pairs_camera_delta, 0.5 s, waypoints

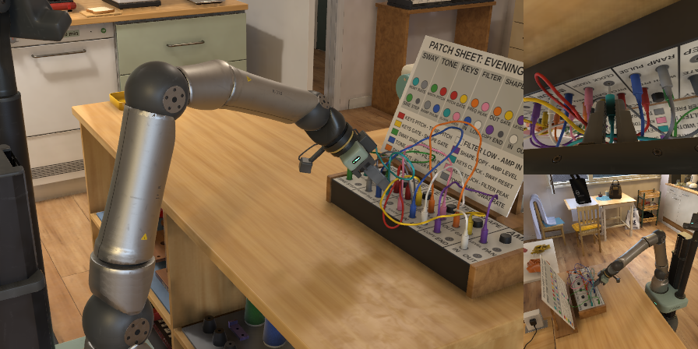R 248 18 1433, 69 63 35, -11 -39 92, 11. Base. Camera 677, 0 -92 -39

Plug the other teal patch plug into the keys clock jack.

position x=+5 y=+2 z=+2 rotation rx=-0.1 ry=-0.1 rz=-0.1 grip=-11 | base forward=+0 left=+0 turn_left=+0.0
